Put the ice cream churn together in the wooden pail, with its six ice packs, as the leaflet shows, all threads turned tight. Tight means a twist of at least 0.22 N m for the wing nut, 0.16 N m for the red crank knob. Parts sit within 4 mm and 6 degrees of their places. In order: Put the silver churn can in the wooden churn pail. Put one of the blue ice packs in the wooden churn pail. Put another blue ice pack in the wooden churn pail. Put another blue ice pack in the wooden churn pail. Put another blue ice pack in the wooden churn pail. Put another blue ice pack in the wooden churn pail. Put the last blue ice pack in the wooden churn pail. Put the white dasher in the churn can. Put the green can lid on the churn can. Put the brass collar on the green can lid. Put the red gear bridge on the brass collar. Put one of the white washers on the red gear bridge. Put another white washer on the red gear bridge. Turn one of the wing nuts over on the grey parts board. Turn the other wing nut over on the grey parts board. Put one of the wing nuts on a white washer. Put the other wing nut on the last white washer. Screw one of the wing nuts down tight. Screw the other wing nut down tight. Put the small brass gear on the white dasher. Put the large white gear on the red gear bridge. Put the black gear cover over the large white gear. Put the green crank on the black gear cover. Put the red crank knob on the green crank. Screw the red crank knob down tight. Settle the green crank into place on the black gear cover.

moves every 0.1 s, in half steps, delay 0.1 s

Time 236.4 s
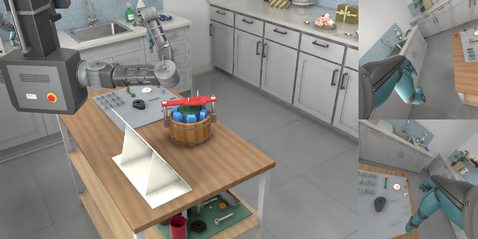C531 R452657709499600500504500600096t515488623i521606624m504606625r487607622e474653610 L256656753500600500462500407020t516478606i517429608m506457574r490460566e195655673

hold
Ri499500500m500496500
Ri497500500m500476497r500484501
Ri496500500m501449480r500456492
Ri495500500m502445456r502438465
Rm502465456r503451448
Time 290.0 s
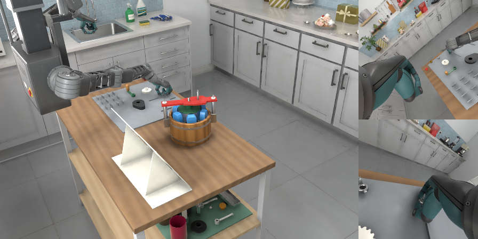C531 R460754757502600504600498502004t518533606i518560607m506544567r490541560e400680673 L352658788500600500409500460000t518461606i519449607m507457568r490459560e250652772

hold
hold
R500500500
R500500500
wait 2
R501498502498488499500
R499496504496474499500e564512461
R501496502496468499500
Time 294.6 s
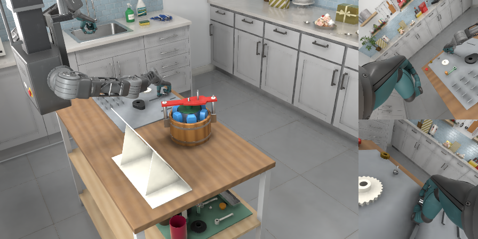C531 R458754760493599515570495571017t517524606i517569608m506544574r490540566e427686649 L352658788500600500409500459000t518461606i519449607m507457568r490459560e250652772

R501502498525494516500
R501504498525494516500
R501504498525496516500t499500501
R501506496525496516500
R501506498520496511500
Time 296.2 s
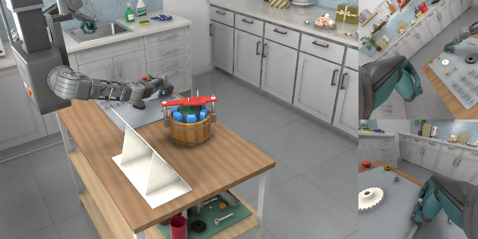C531 R458754760470590530568498573016t517526606i517569608m506544574r490540566e429690644 L352658788500600500409500459000t518461606i519449607m507457568r490459560e250652772

Rt499503500i500495500
Rt500503500i501495500
Rt500503500i501495500
Rt500503500i501495500
Rt499503500i500495500
R500506500t498499500i500495500
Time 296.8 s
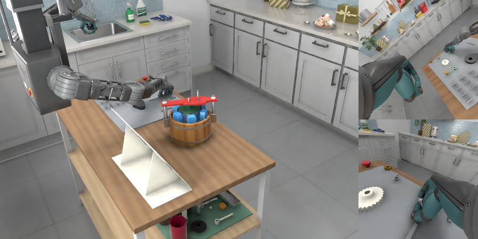C531 R458754760470591530568498573011t519528606i518563608m506544574r490540566e429690643 L352658788500600500409500459000t518461606i519449607m507457568r490459560e250652772

Ri500495500
Ri501495500
Ri501495500
Ri501495499
Ri501495499
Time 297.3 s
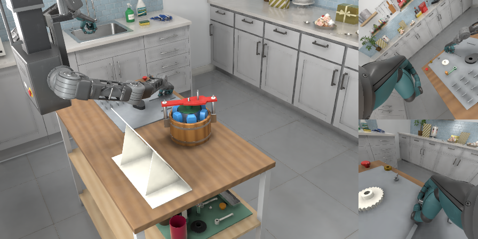C531 R458754760470590530568498573009t518526606i519556608m506544574r490540566e429690644 L352658788500600500409500459000t518461606i519449607m507457568r490459560e250652772

Rt499502500i500499499
Rt499504499i500497498m500500498r500500498
Rt499505499m500500497r500500497
Rt499505499i501495498m500500497
Rm500500497r500500497
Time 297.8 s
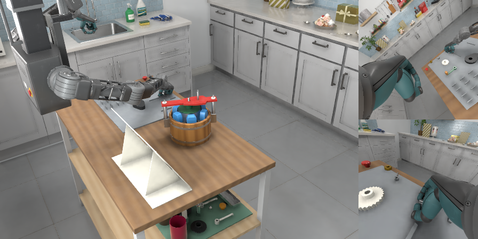C531 R458754760470591530568498573006t518529606i519555608m507544572r490541564e429690644 L351658788500600500409500459000t518461606i519449607m507457568r490459560e250652772

Rm500500497r500500497
Rt499504499i501494498m500500497
Rt499503500i500496499m500500497r500500497
R500498500i500499500m500500499r500500499
R498490501t499499501i499506501m500500502r500500502 Lt500499499
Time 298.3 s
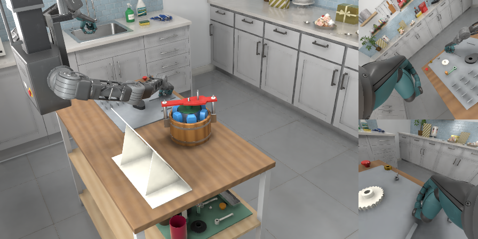C531 R458754760470591530568498573000t519534605i520549606m507544567r490541560e429690643 L351658788500600500409500459000t518461606i519449607m507457568r490459560e250652772

R499478498t499496502i498514502m500501504r500500506
R505468494t500495501i498515501m500501504
R510466491m500501503r500500504
R512466490i499504500
R510474491m500499503
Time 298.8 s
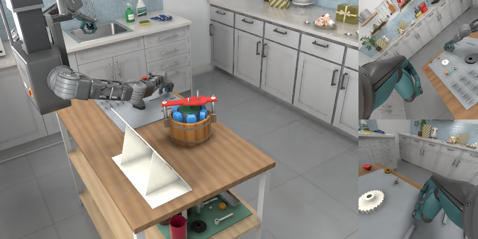C531 R458748758470591530568498573010t518530606i518564607m507545571r490540565e431687641 L352658788500600500409500460000t517461605i519449607m507457568r490459560e250652772

R505488496
Rm500499501
R498500501 Lt500498500
hold
hold
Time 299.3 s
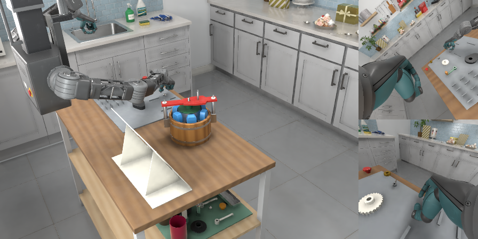C531 R460745757470591530568498573010t518529606i518565608m507544574r490540566e433686639 L351658788500600500409500459000t517461606i519449607m507457568r490459560e250652772

Rt500499501i500501502m500500501
Rt500493509i498509511
Rt501482517i497525517
Rt500470517i498533514
Rt500470509i500527505
Rt498477501
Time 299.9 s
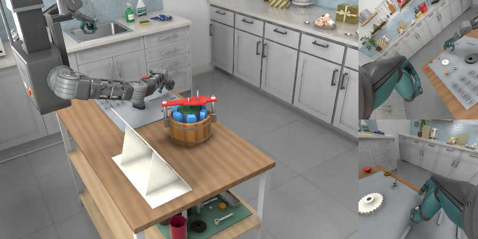C531 R460745757470591530568498573049t518506625i514595626m507544575r490540566e433686639 L351658788500600500409500459000t517461606i519449607m507457568r490459560e250652772

Rt497488498i501507498
Rt497494498
hold
hold
Rt500499500
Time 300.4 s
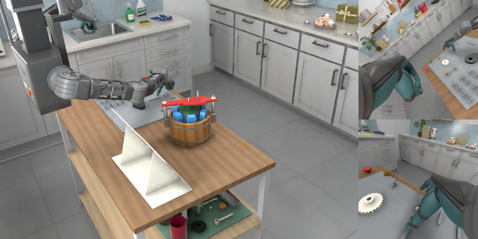C531 R460745757470591530568498573071t515489623i516605624m507544575r490540566e433686639 L352658788500600500409500459000t517461606i519449607m507457568r490459560e250652772

hold
hold
hold
R500482485498500499500
R500458471
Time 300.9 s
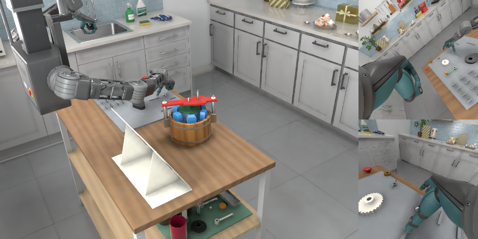C531 R460744756470591529568499573072t515488623i516605624m507544575r490540566e434685638 L351658788500600500409500459000t517461606i519449607m507457568r490459560e250652772

R503434453497500497500
R502420441496502495500
R500412435494502495500
R499412432495500497500e528464431
R501412431494500495500e522466433
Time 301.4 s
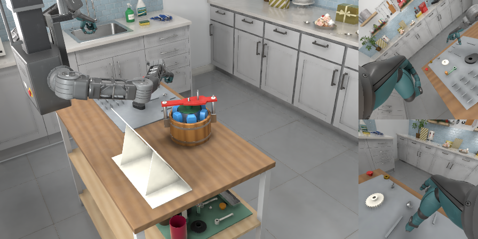C531 R460723740475593526569498573072t515488623i516605624m507544575r490540566e444676620 L352657788500600500409500459000t517461606i519449607m507457568r490459560e250652772

R500412429493500496500
R500414427493500496500
R501416425493500496500
R500420421493500496500
R499422419492500494500
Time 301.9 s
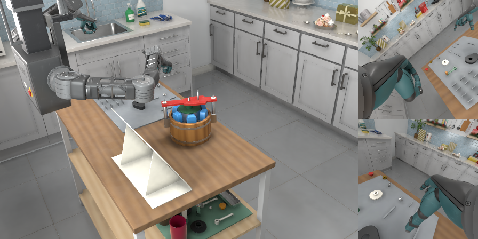C531 R460700720480596521569499572072t515488623i516605624m507544575r490540566e447665601 L351658788500600500409500459000t517461606i519449607m507457568r490459560e250652772

R499424419492502494500
R499426417492502494500
R500430413492500494500
R501434410490500495500 Li500501499
R500438408490502495500
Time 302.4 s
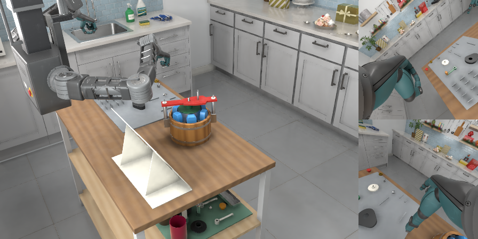C531 R460681696487598515570499571072t515488623i516605624m507544575r490540566e445656583 L351658788500600500409500459000t517461606i519449607m507457568r490459560e250652772

R500440406492502494500
R501444402493500496500
R502450399491500496500
R502454399492500494500
R501458398492500494500
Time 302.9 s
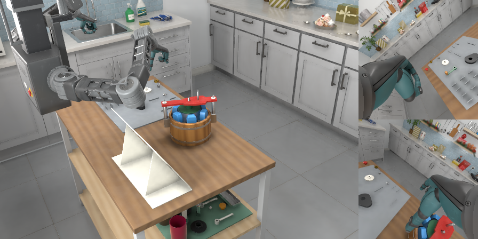C531 R461666669492599508571500570072t515488623i516605624m507544575r490540566e437652564 L352658788500600500409500459000t517461606i519449607m507457568r490459560e250652772

R500464394493502496500
R500470394493502496500
R500476394493500496500
R502480391495500497500
R502486391495502497500
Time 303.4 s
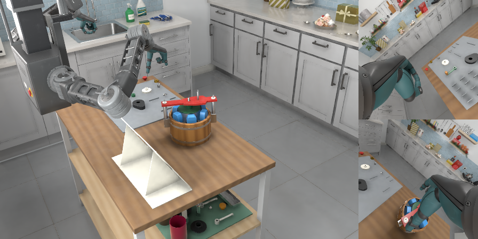C531 R461658640497600503572500569072t515488623i516605624m507544575r490540566e422652544 L352658788500600500409500459000t517461606i519449607m507457568r490459560e250652772

R501490396494502495500
R501494416495500497500
R500498444
R500500473498500501500
R502500491
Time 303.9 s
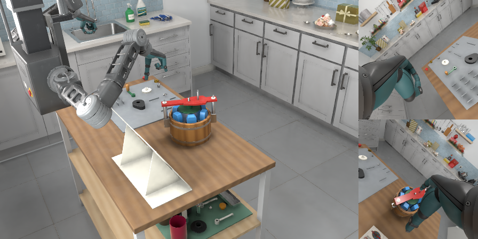C531 R461657620499600500572500569072t515488623i516605624m507544575r490540566e409653534 L351658788500600500409500459000t517461606i519449607m507457568r490459560e250652772

hold
hold
hold
B500498499
B499492495
Li500502499 B499482488
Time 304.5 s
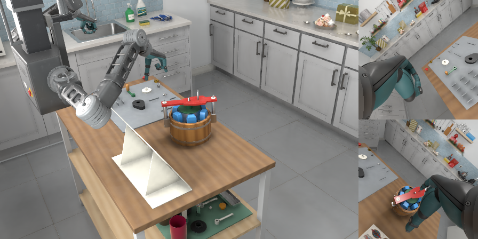C531 R462657620499600500573501569072t515488623i516605624m507544575r490540566e409653532 L352657788500600501408500460000t517461606i519449607m507457568r490459560e251652771

B499471481
B499461474
B499453469
B500446464
B502440461
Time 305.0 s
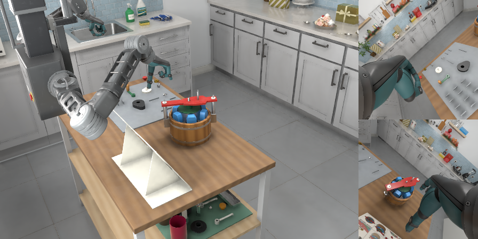C531 R467657595499600500578501563072t515488623i516605624m507544575r490540566e408653512 L371657771500600500406500467000t517461606i519449607m507457568r490459560e269652763

B504436458
B507434457
B509435457
B510437458
R498500501 B511440459
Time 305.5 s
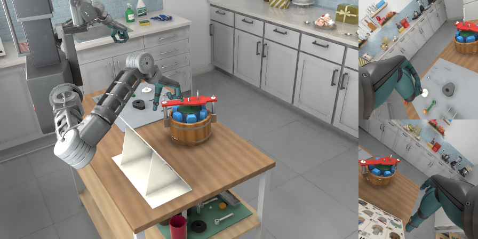C531 R479657539499600500587500548072t515488623i516605624m507544575r490540566e405653464 L414658729500600500401500484000t517461606i519449607m507457568r490459560e316652737

B512445463
B513452467
B512461473
B510470478
B507479485
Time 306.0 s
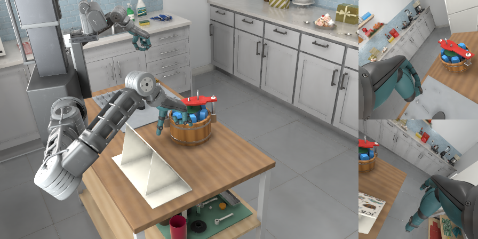C531 R484657499499600500593500537072t515488623i516605624m507544575r490540566e402653437 L444658696500600500400500496000t517461606i519449607m507457568r490459560e345652718

B503489492
hold
hold
hold
hold
